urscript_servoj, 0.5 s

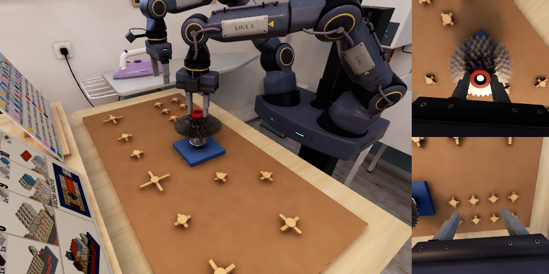R joints 7 34 7 66 -25 81 3, 556 -310 193, -1 -1 -100, 0 -100 1, 80. L joints -27 58 12 53 -27 82 -102, 555 -61 160, 0 -1 -100, -61 79 -1, 38. Torso joints 509. Base. Camera 879 460 482, -46 -68 -56, -83 56 0
servoj([0.1275, 0.5880, 0.1304, 1.1492, -0.4433, 1.4201, 0.0555]) # right
rq_move(70) # right
servoj([-0.4637, 1.0081, 0.2096, 0.9237, -0.4661, 1.4342, -1.7726]) # left
rq_move(168) # left
set_torso([0.509])
set_base([0.000, 0.000, 0.0000])

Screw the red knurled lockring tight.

servoj([-0.4159, 1.0117, 0.3148, 0.9301, -0.5445, 1.4459, -2.3150]) # left
rq_move(190) # left
set_base([0.000, 0.000, 0.0002])
